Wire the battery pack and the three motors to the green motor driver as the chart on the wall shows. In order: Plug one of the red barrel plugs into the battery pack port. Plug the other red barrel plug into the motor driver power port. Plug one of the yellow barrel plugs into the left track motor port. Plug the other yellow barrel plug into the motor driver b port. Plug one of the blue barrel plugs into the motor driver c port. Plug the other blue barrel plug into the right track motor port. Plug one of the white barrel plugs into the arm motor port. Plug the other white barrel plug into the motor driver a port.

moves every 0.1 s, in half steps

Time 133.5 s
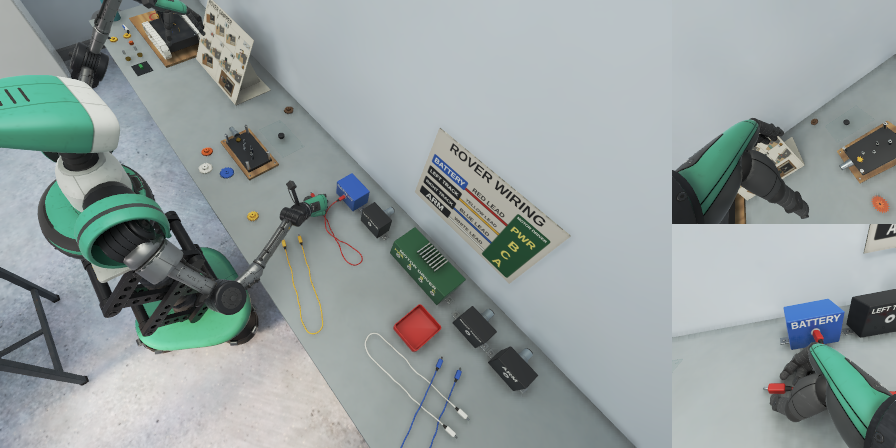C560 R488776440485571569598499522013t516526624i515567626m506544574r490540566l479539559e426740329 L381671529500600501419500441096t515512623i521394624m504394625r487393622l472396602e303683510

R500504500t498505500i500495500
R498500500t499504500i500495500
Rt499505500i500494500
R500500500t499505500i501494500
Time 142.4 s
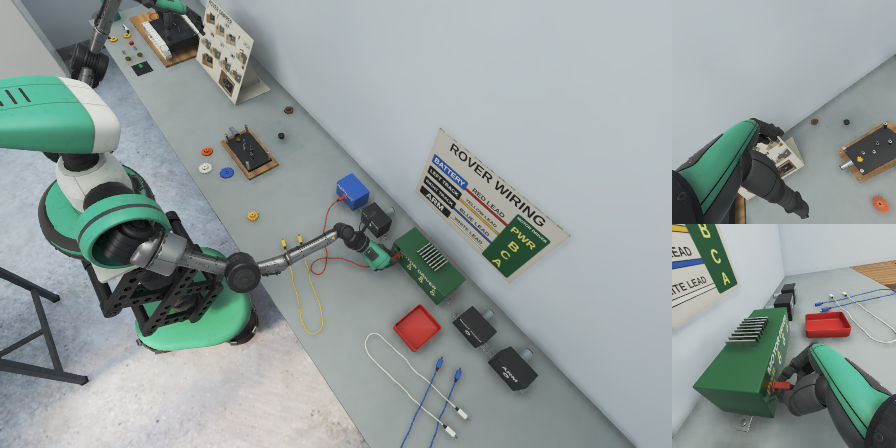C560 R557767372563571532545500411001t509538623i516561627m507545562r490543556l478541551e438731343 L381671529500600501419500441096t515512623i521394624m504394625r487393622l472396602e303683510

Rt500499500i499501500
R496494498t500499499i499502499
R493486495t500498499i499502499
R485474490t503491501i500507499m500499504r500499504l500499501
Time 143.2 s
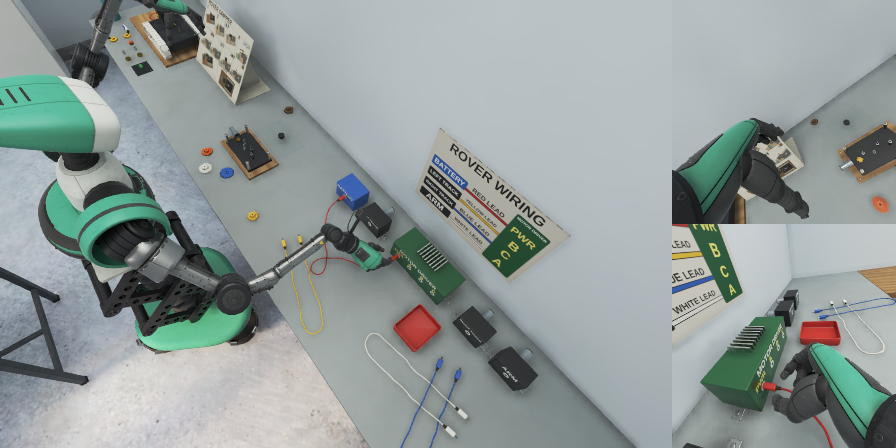C560 R548758369560571537552500415013t514527624i515568625m507543569r490541563l479539556e433733328 L381671529500600501419500441096t515512623i521394624m504394625r487393622l472396602e303683510

R414472507500460502500m500501504r500500502l500500504
R414480511500458500500i500499500m500500502r500500502l500500502
R414486513500458500500m500500502
R414490513500458502500m500500502r500499501
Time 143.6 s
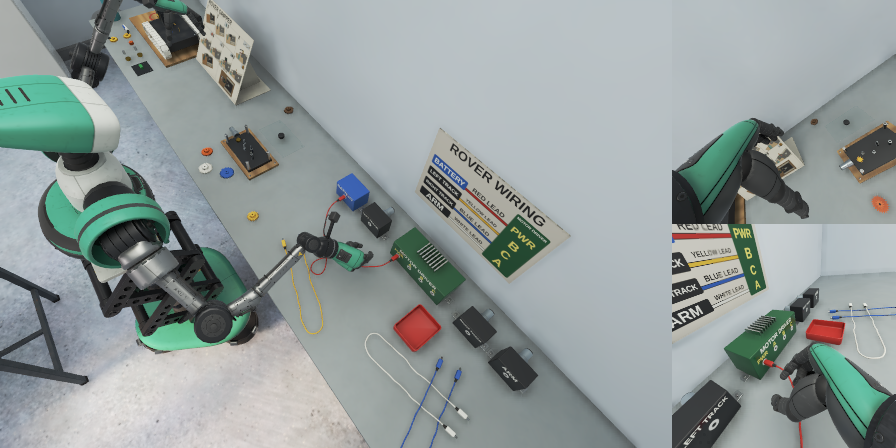C560 R528753372547571553575499434013t514527624i515567625m506544573r490541565l479539559e423731309 L381671529500600501419500441096t515512623i521394624m504394625r487393622l472396602e303683510

R414494513500458502500e458452416
R414498513500458500500
R413502515500456500500
R415506515502456500500
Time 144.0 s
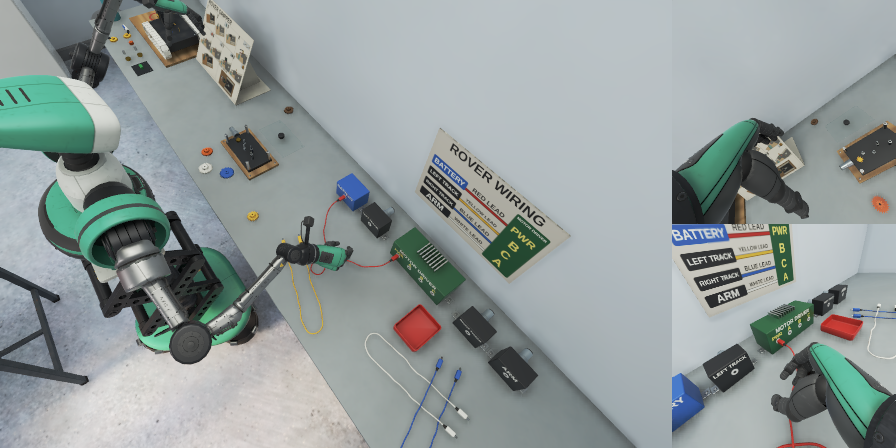C560 R510753375530571564591499459013t514527624i515567625m506544574r490540566l479539560e415722294 L381671529500600501419500441096t515512623i521394624m504394625r487393622l472396602e303683510

R416512513502458502500
R416520511500458502500
R416528511500458500500
R418534512502460500500
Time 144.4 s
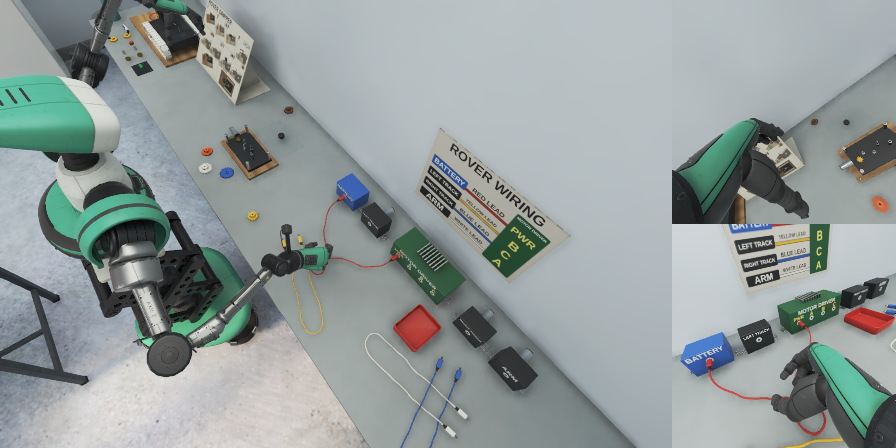C560 R493757378511571569599499486013t514527624i515567625m506544574r490540566l479539560e406717286 L381671529500600501419500441096t515512623i521394624m504394625r487393622l472396602e303683510

R422538512502462500500
R434536512502466500500
R446530509500472500500
R465522506500482500500
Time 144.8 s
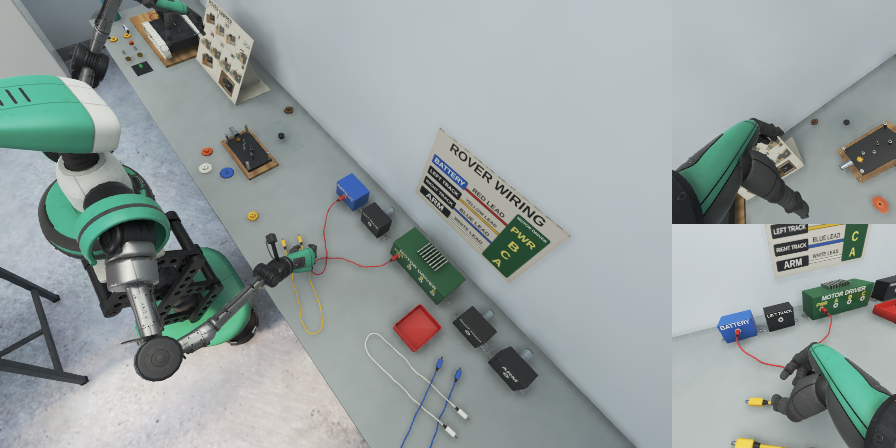C560 R481764380497571570600499506013t514527624i515567625m506544574r490540566l479539560e402710282 L381671529500600501419500441096t515512623i521394624m504394625r487393622l472396602e303683510

R477514505500488500500
hold
R496502499
hold
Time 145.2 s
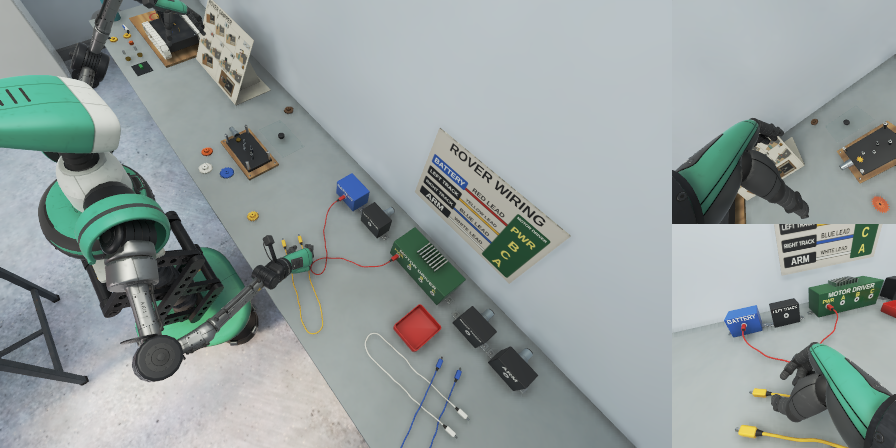C560 R477766380493571570599499511013t514527624i515567625m506544574r490540566l479539560e403708282 L381671529500600501419500441096t515512623i521394624m504394625r487393622l472396602e303683510

hold
hold
R499502508500502502500
R497508520
R495516538500506500500
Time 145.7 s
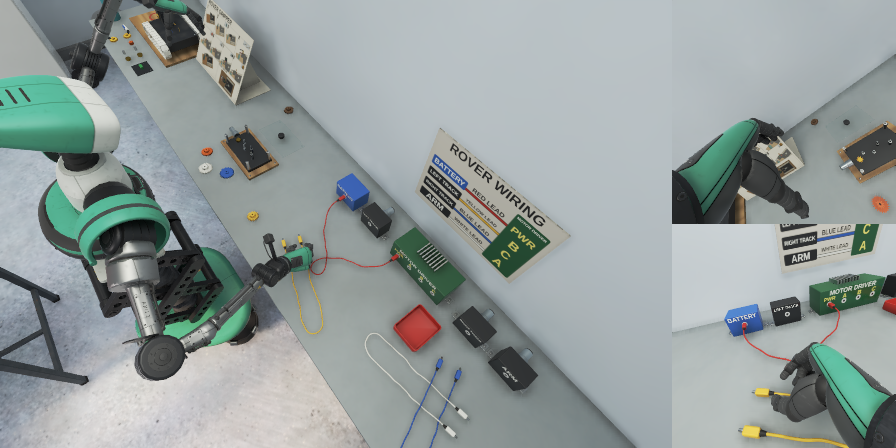C560 R477767382493571570600500510013t514527624i515567625m506544574r490540566l479539560e403710283 L381671529500600501419500441096t515512623i521394624m504394625r487393622l472396602e303683510

R494524550500508500500e503564527
R494530548500508500500e500566530
R496536534500506500500e496554528
R498534518
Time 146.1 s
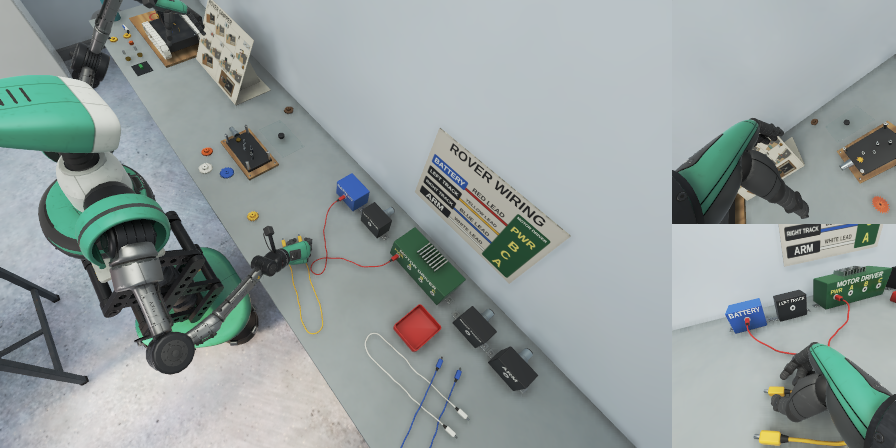C560 R476773391497571570600500505013t514527624i515567625m506544574r490540566l479539560e403722288 L381671529500600501419500441096t515512623i521394624m504394625r487393622l472396602e303683510

R497528506
R500518500
R500512500
hold
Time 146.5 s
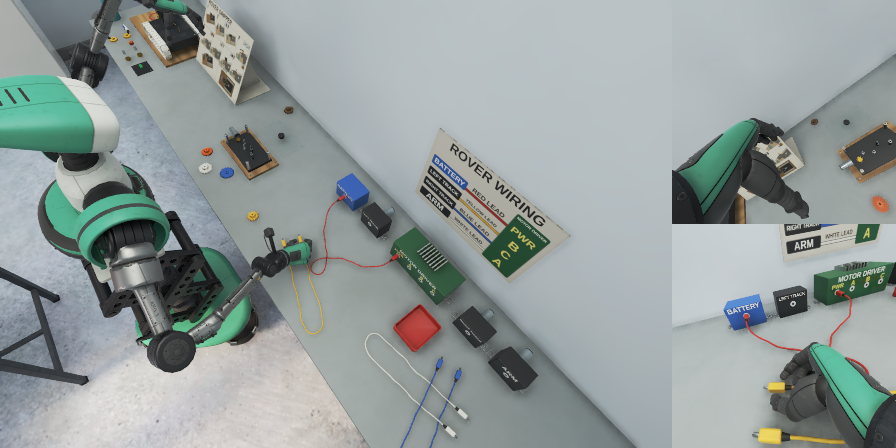C560 R476776391497571571600500505013t516527624i515567625m506544574r490540566l479539559e403725290 L381671529500600501419500441096t515512623i521394624m504394625r487393622l472396602e303683510

hold
hold
R500502500t499505500i500495500
R500498500
Rt499505500i500495500
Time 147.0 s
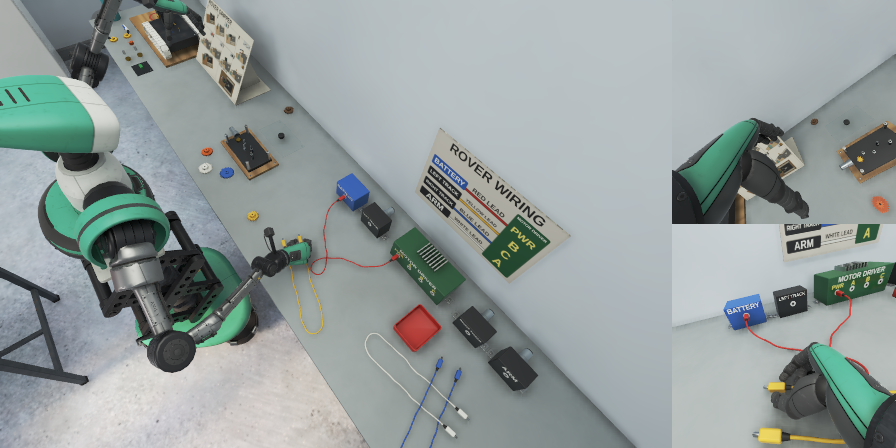C560 R476776391497571570600500505007t516531625i515563626m506544574r490540566l479539559e403725290 L381671529500600501419500441096t515512623i521394624m504394625r487393622l472396602e303683510

Rt499505500i500495500
Rt499504500i500495500
Rt500505500i501494500
Rt500502499i501497499
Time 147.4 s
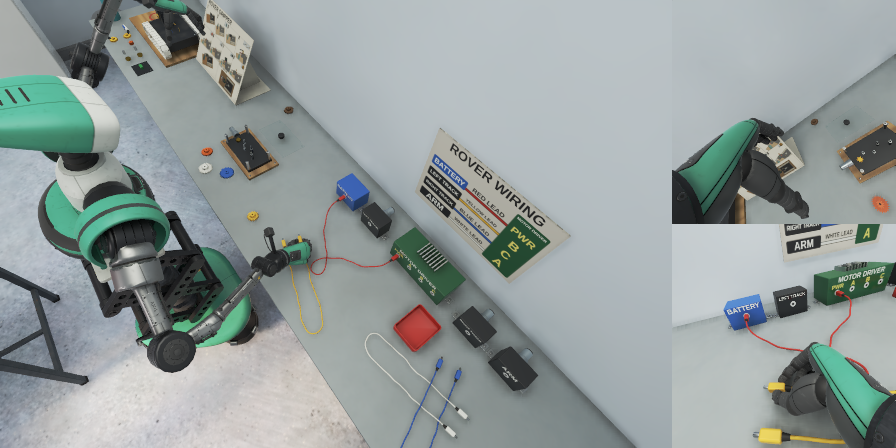C560 R476776391497571570600500505002t516534625i516559626m506544575r490540566l479539559e403725290 L381671529500600501419500441096t515512623i521394624m504394625r487393622l472396602e303683510

Rt500508498i501492498m500500499l500500499
Rt501513496i502487496m500500497r500500497l500500497
Rt500511497i501489497l501500497
Rt500507498i501493498m500500497r500500497
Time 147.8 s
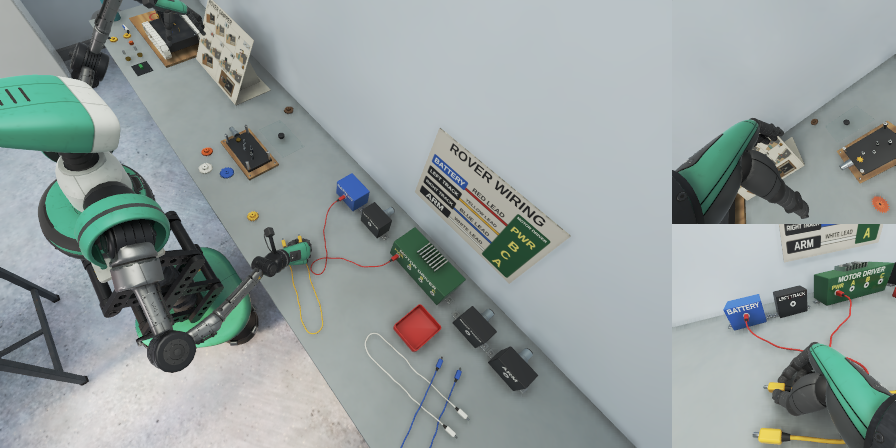C560 R476776391497571570600500505001t516535625i516558626m507544572r490540563l479539557e403725290 L381671529500600501419500441096t515512623i521394624m504394625r487393622l472396602e303683510

R500498500m500500497r500500497l501501498
R500494500m500500497
R500486500t500508498m500500497r500501498l500501498
R500472500500502500500
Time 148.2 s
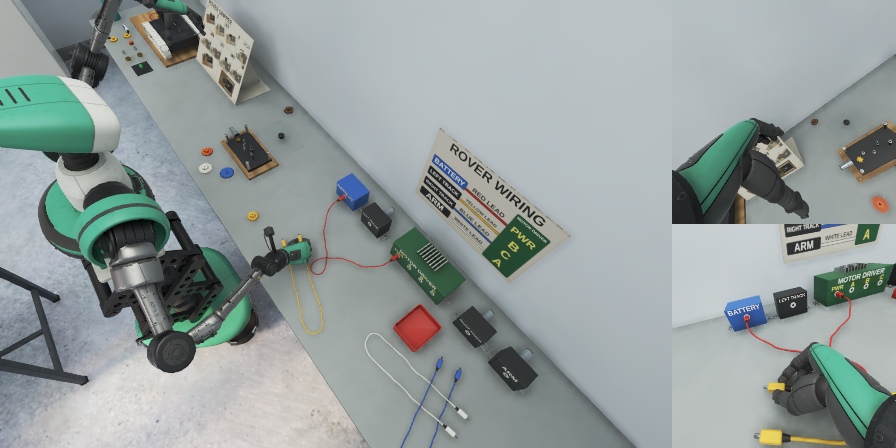C560 R476774391497571570600500505001t515534625i516558626m507544568r491540560l479540554e403725289 L381671529500600501419500441096t515512623i521394624m504394625r487393622l472396602e303683510

R506456499500506500500
R518444500500516500500m500500499r499501499
R532440502500526500500
R542448503500534500500e502542531
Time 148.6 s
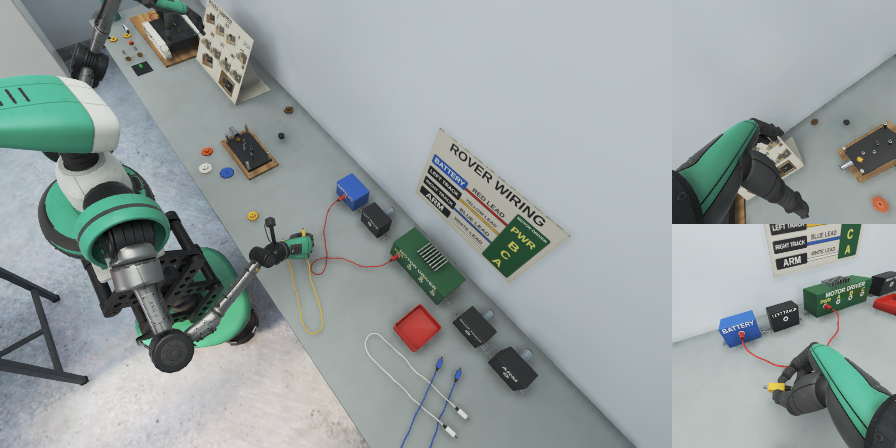C560 R481764391506571570600500492001t515534625i516558626m507544567r490541559l479540554e402727290 L381671529500600501419500441096t515512623i521394624m504394625r487393622l472396602e303683510

R546460504500538500500e511546540
R548468504500538500500
R548470504500540500500
R548474502500540500500m500500499
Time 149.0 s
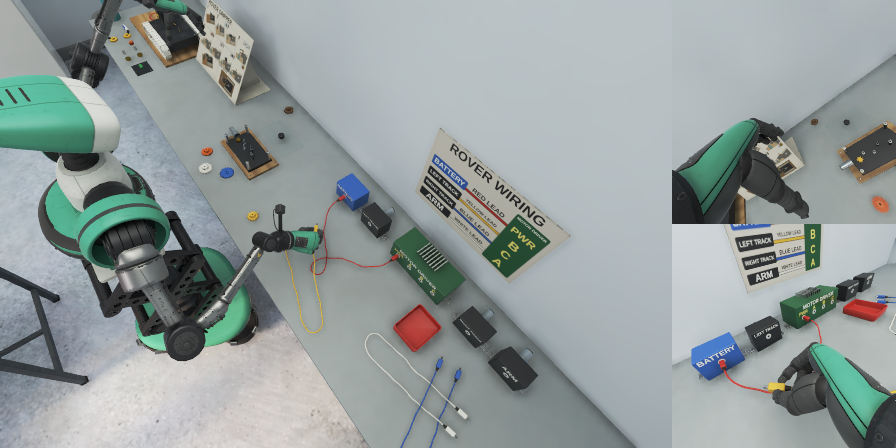C560 R491757392524571566594501465001t515534625i516558626m507544567r490541559l479540554e405736299 L381671529500600501419500441096t515512623i521394624m504394625r487393622l472396602e303683510

R548480504500540500500i501492498
R548488504498538500500i501493498l500500499
R550494504498540500500i501492498
R550502504500540500500e531526569
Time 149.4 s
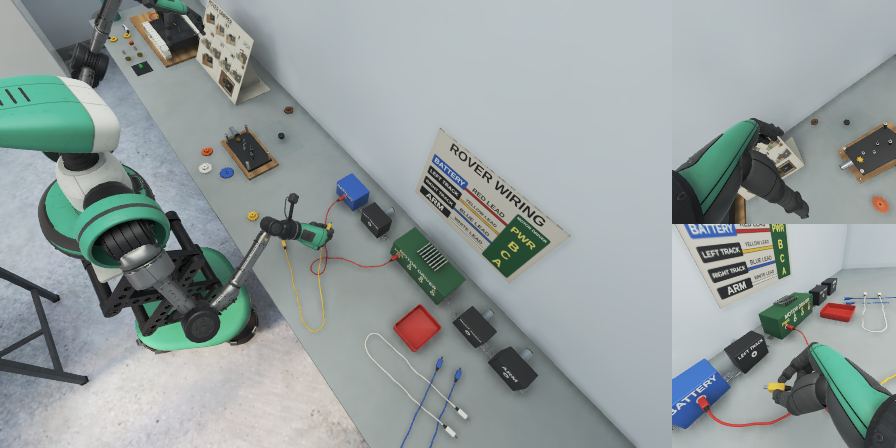C560 R501755392541571557581501441001t515535625i516558626m507544566r490541559l478540553e410744313 L381671529500600501419500441096t515512623i521394624m504394625r487393622l472396602e303683510

R550508504500540498500i501492497e529522570
R550516504500540498500e529518572
R552520507500540500500
R554526507500538500500t500509497r500501499
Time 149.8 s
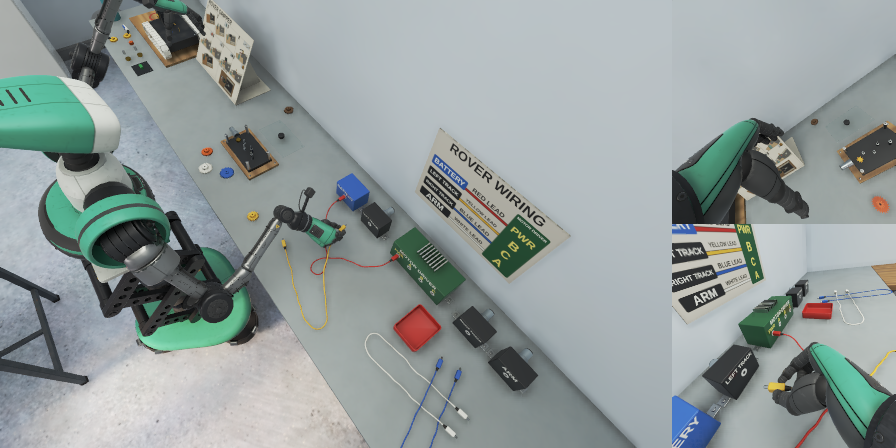C560 R512758393555571544562501421001t515534625i516558626m507544566r490541559l478540553e416748327 L381671529500600501419500441096t515512623i521394624m504394625r487393622l472396602e303683510

R555528509500538500500t501510497i502491497m500500499l500501499
R555534513500536500500t501512497i502489497m500500498r500501498
R552534519500530500500t501512496i502488496m500501497r500501498l500501499
R540530519498520500500t501513496i502486495l500500499
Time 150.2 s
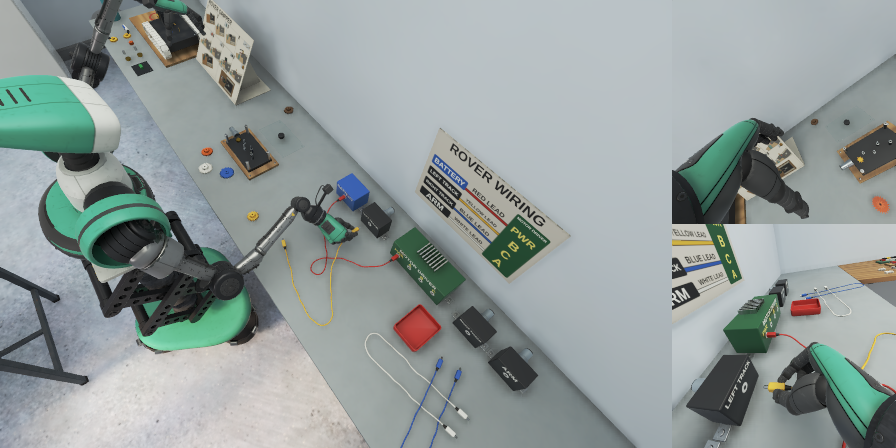C560 R523765396563571530543501410001t515535625i516558626m507545564r490543557l478542552e421747344 L381671529500600501419500441096t515512623i521394624m504394625r487393622l472396602e303683510

R526524516500510500500t501514496
R515516510500504500500r500500499
R509508505500502500500t501510497i501490497
R504502502t501507498i501493498m500499501l501500500
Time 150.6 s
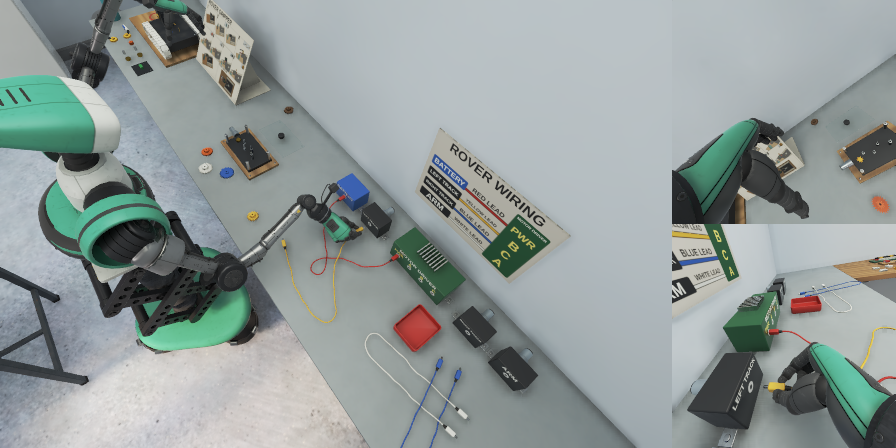C560 R527768398564571528540500408001t515535625i516558626m507545563r490543556l478541551e423746350 L381671529500600501419500441096t515512623i521394624m504394625r487393622l472396602e303683510

Rm500499502r500499501l501500501
Rr500499502
Rm500500502l501499502
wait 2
R509498505500496500500
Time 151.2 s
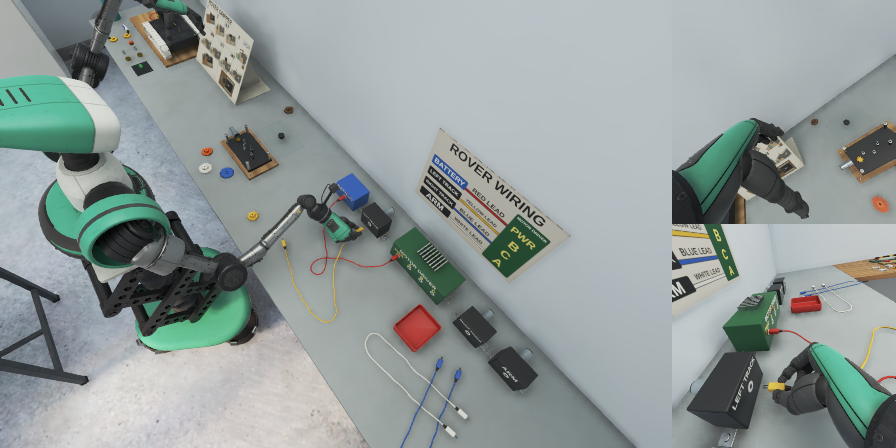C560 R526768398564571528540500408001t515535625i516558626m507544566r490542558l479540553e423746350 L381671529500600501419500441096t515512623i521394624m504394625r487393622l472396602e303683510

R517496508500492502500
R521496511
R519498511
R515500512
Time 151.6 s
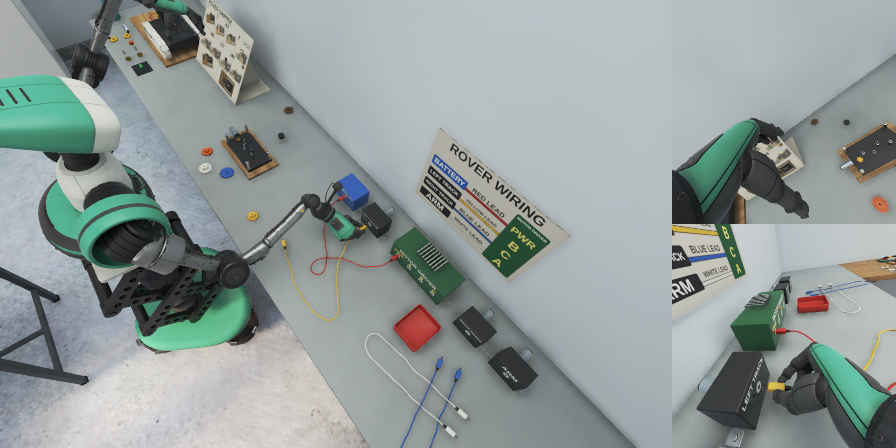C560 R530768400562572530543501410001t515535625i516558626m507544566r490542558l479540553e425744352 L381671529500600501419500441096t515512623i521394624m504394625r487393622l472396602e303683510

R511498509
R509498507
R507498507
R505500507t501508498
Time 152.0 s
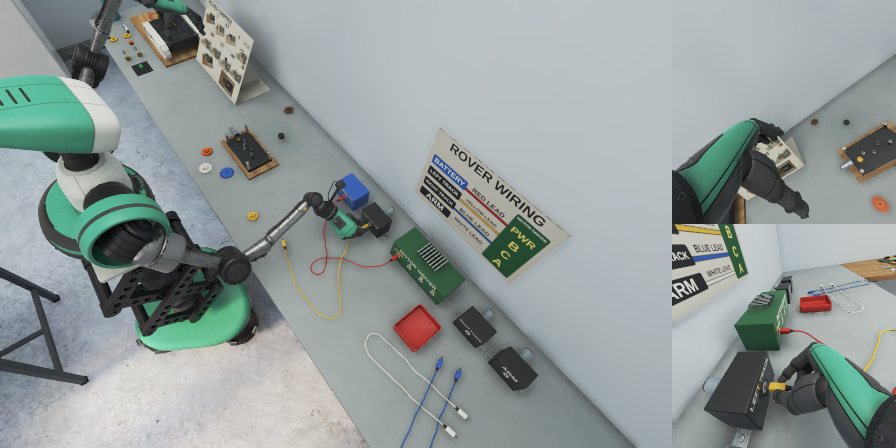C560 R532768401562572530543501410001t515535625i516559626m507544566r490542558l479540553e427743354 L381671529500600501419500441096t515512623i521394624m504394625r487393622l472396602e303683510

Rt502509497i501491497
Rt503510497i502489496m500500499r500501499l500501499
Rt503511497i502488496m500500498r500501498
Rt503512496i502487495m500500497l500501498
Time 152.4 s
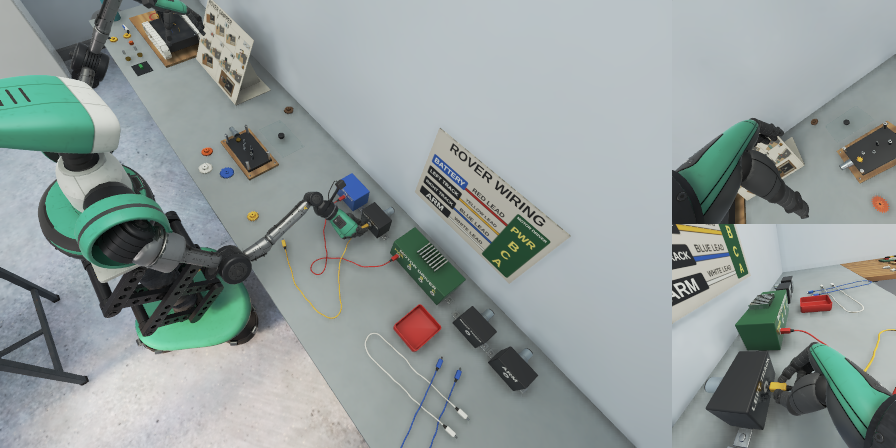C560 R532768402563572530543501410001t514536624i516558626m507545565r490543558l479541552e427743355 L381671529500600501419500441096t515512623i521394624m504394625r487393622l472396602e303683510

Rt503513496i502486495
hold
Rt504513496
Rr500501499
Rt505522492i504478491m500500501r499500500
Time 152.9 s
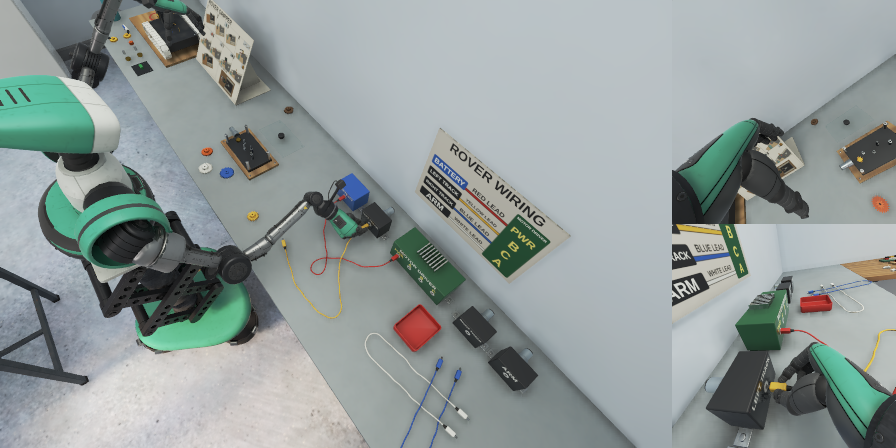C560 R532768402563572530543501410001t514536624i516558626m507544563r490543556l478542551e427743355 L381671529500600501419500441096t515512623i521394624m504394625r487393622l472396602e303683510

Rt506533484i507467483l500500501
R503500506t507536482i508465480
R502500512498502500500i507464480m500500499l501500500
R502500516r500500499l500500499
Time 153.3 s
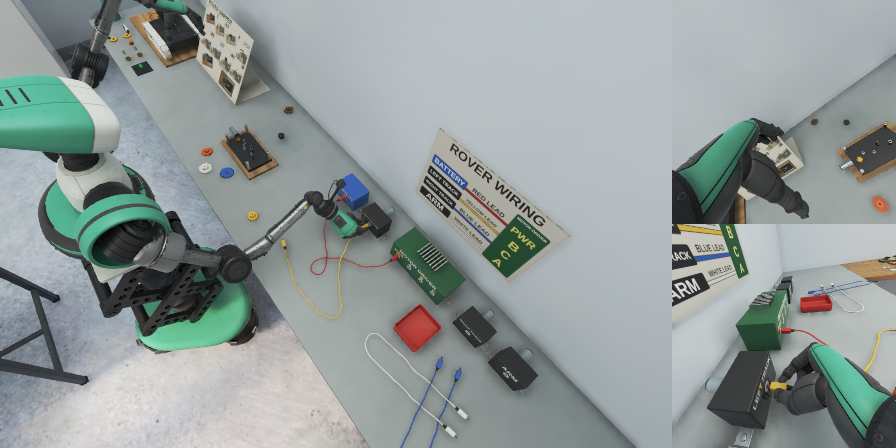C560 R532768402563572530543500409000t514537624i516558626m507544564r489543557l478542552e427742356 L381671529500600501419500441096t515512623i521394624m504394625r487393622l472396602e303683510

R504502517500502500500i507465480
R506502515502502498500
hold
hold
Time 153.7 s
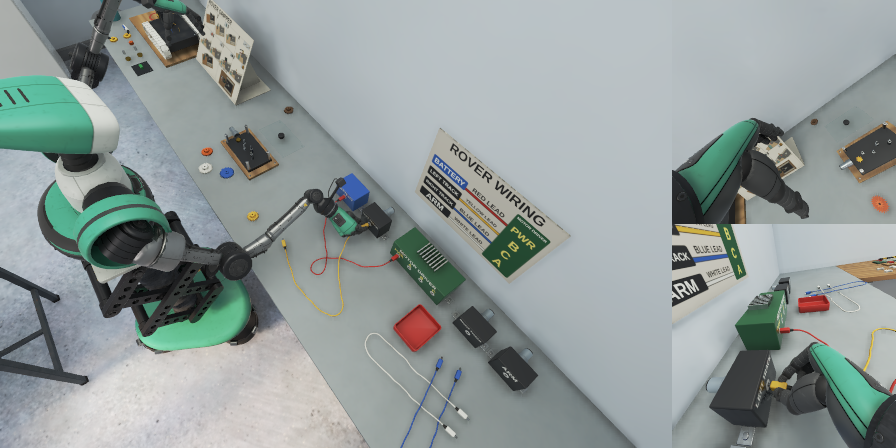C560 R532768403564572528540500408000t515538624i516559626m507544563r489543556l478542551e427742357 L381671529500600501419501441096t515512623i521394624m504394625r487393622l472396602e303683510

R507502511
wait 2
R510502513500494500500
R514502516500492500500
R514502516t508533483i508464480m500501500r500501500
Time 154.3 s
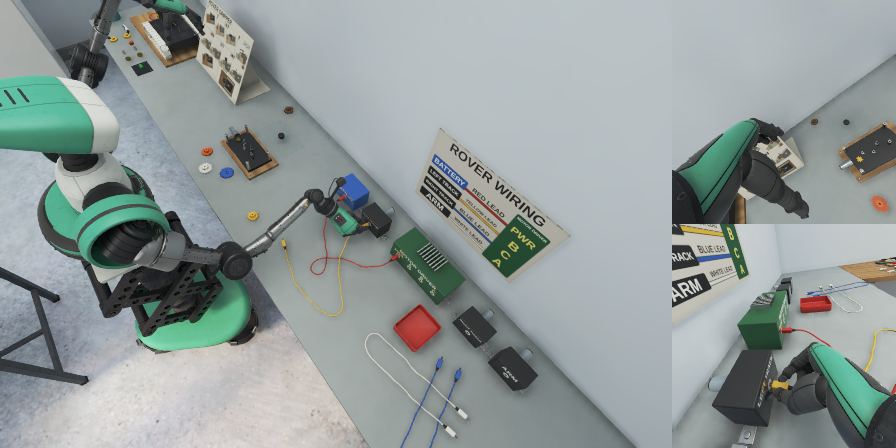C560 R532768404563572528542499409000t512539623i516559626m507544563r489543556l478542551e428741358 L381671529500600501419501441096t515512623i521394624m504394625r487393622l472396602e303683510

R512502518502496500500
R512504518
R512504518t508533483
R512506518
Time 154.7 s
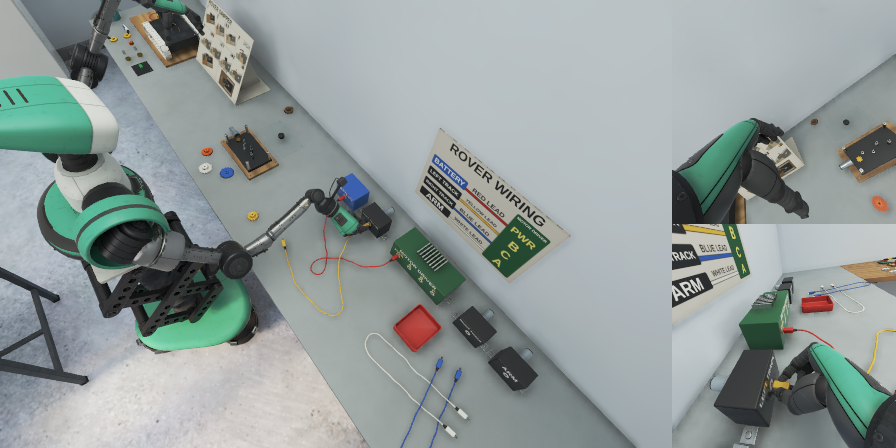C560 R533768404563572529542500409000t511539623i515560626m507545563r490543556l478542551e428741358 L380671529500600501419501441096t515512623i521394624m504394625r487393622l472396602e303683510

hold
hold
hold
hold
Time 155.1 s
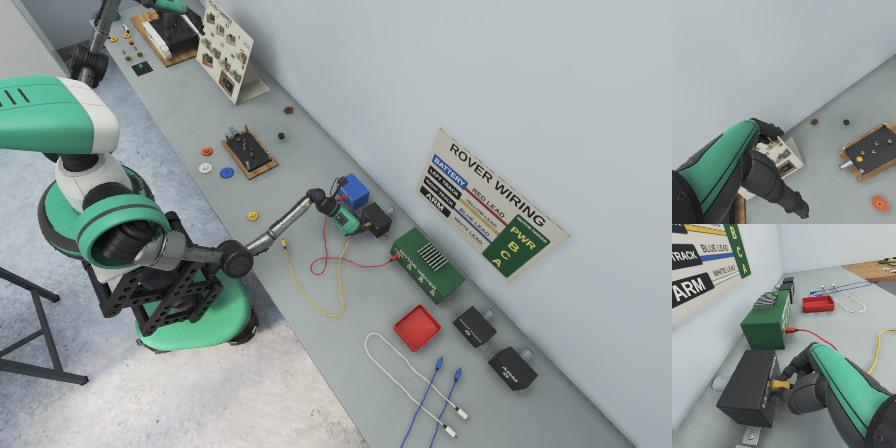C560 R534768404563572529542500409000t511541623i515561626m507545563r490543556l478542551e428741359 L381671529500600501419501441096t515512623i521394624m504394625r487393622l472396602e303683510

R501502504t505516493i504479492e504498488
R499500494t499500500i500499500e501502480
R499500494t500499500i500501500
Rt500499500i499501500
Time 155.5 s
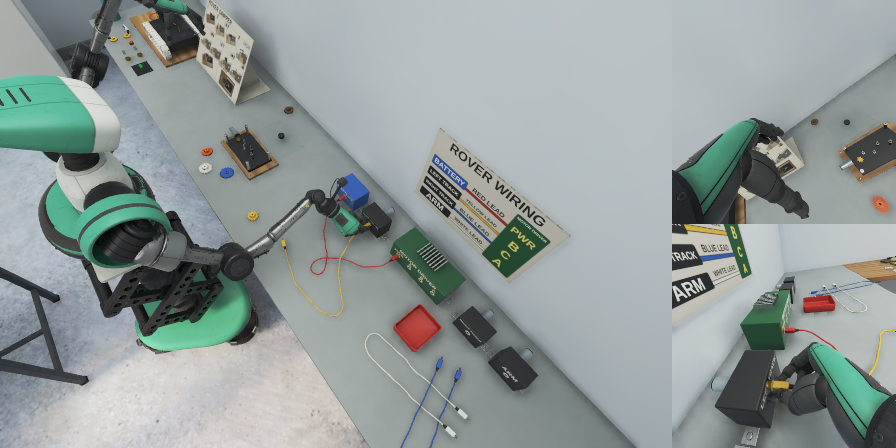C560 R534768404563572530543500410001t510538623i516563627m507545563r490543556l478542551e428741356 L381671529500600501419500441096t515512623i521394624m504394625r487393622l472396602e303683510

R496494498t500499499i499502499
R493488493t500498500
R485474488t502490501i499506499m500498503r500498503l501499503
R478462483t504490501i500504500m500499504r500499503
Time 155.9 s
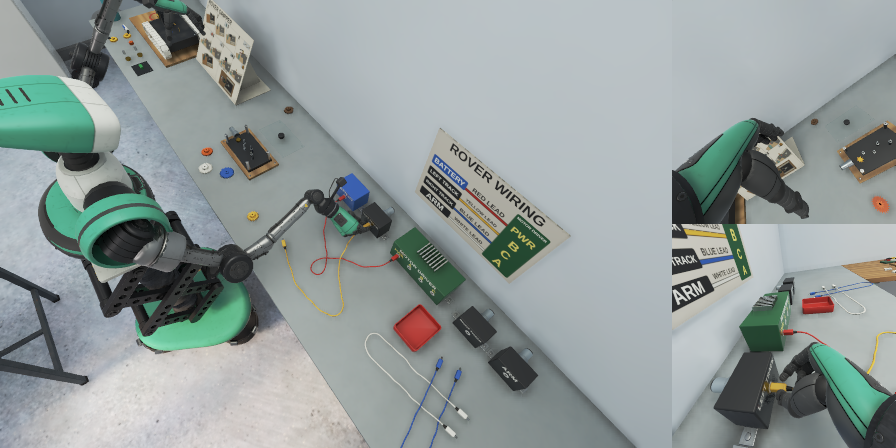C560 R532765403562572530543500410005t511535623i515566626m507545564r490543557l478541552e428742354 L381671529500600501419500441096t515512623i521394624m504394625r487393622l472396602e303683510

R469440478i500502500m499499507r500498506l501498506
R457426470i500499500r500499504l500499504
R450416465m500500502r500500504l500500503
R450418463t501499501m500500502r500500502l501500502e495502459
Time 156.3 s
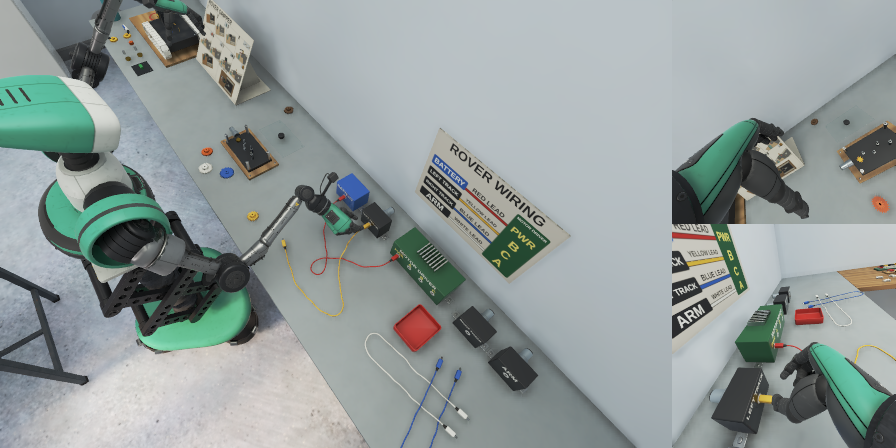C560 R524751397563572530543500410013t514527624i515568626m506544570r490541563l478539557e426744348 L381671529500600501419500441096t515512623i521394624m504394625r487393622l472396602e303683510

R461436471m500500502r500500502l501500502
R474458481r500500502
R487480492m500500502l500500501
R496492498m500500502r500499501
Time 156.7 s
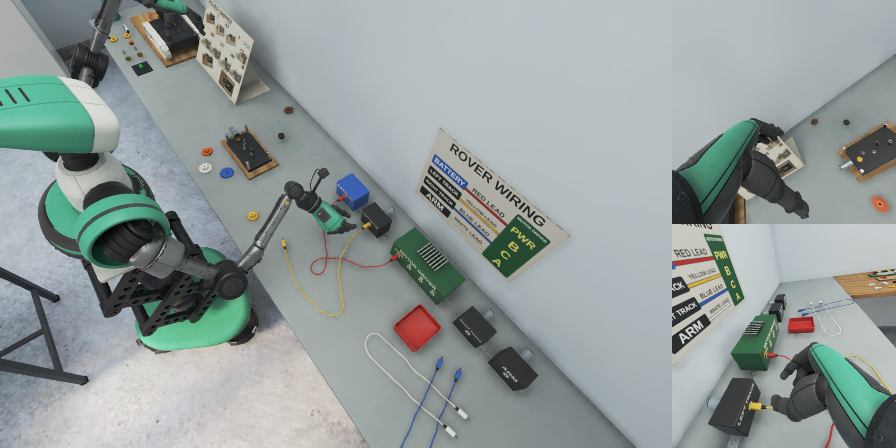C560 R518742393563572530543500410014t515526625i515568626m506543572r490541565l479539559e425744343 L381671529500600501419500441096t515512623i521394624m504394625r487393622l472396602e303683510

Rm500500502
hold
hold
B500498501
B499494502
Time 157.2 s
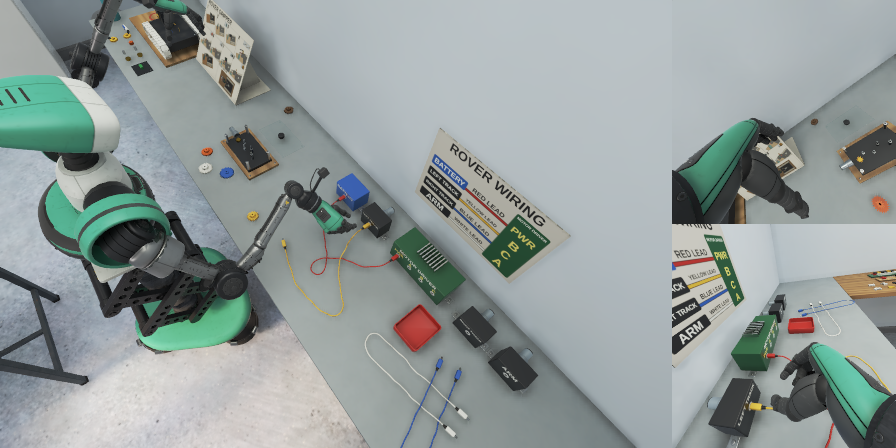C560 R519742393563572530543500410014t515526625i515568626m506543574r490540566l478539559e426744343 L381671529500600501419500441096t515512623i521394624m504394625r487393622l472396602e303683510

B498486504
B497478506
B497470508
B496464510
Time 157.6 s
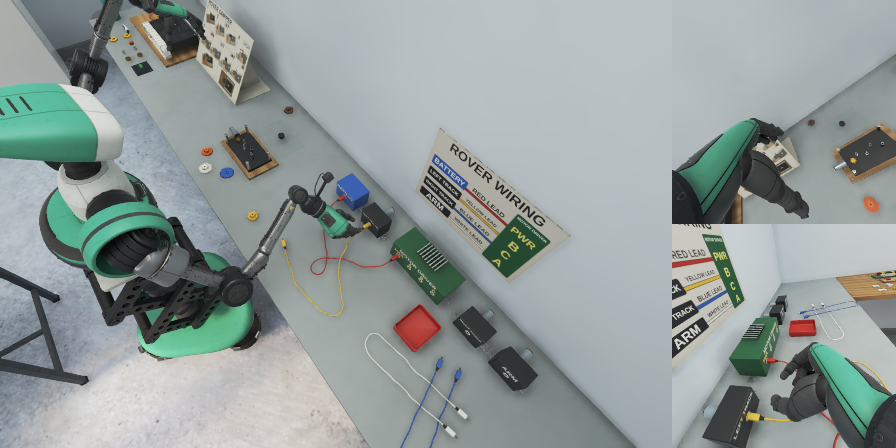C560 R522742389562572531545500411014t515526625i515568626m506543574r490540566l478539559e430744337 L382671523500600500420500440096t515512623i521394624m504394625r487393622l472396602e305683503

B495457512
B494452514
B494447516
B494443517
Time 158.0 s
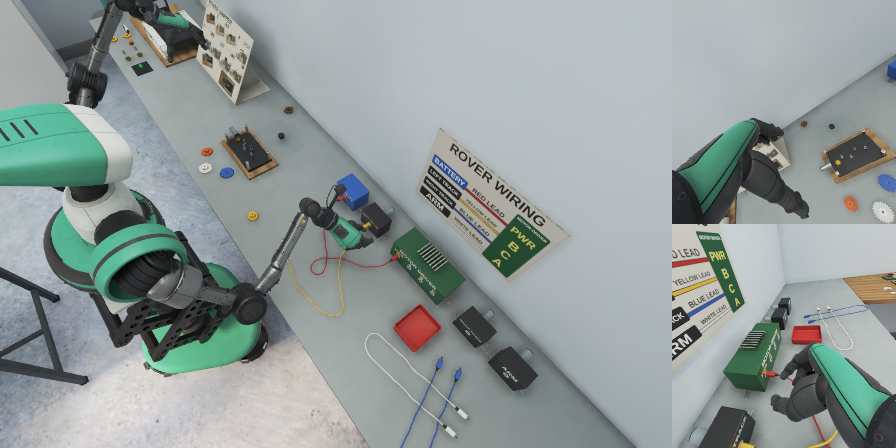C560 R532742378561572534549500413014t515526625i515568626m506543574r490540566l478539559e441744325 L387671506500600501423500436096t515512623i521394624m504394625r487393622l472396602e310683485

B494439518
B493437518
B493436518
B493436518
